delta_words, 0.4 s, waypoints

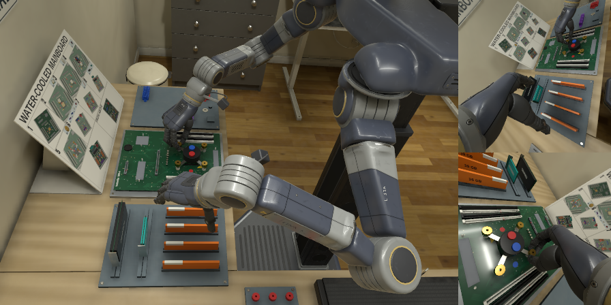R -72 782 784, 0 100 0, -74 0 -67, 7, tips 15 36 124, 25 58 125, 6 58 124, -10 43 56, -22 42 51. L -14 633 436, 0 100 0, 75 0 -66, 96, tips 15 12 123, 21 -106 124, 4 -106 125, -13 -107 122, -28 -104 102. Base. Camera 825, 8 72 69, 99 -10 0

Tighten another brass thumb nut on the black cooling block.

R left 1 away 1 cw 10 close 7t504522491i497487495m499491496r500499500l501498502 L right 0 B500500500
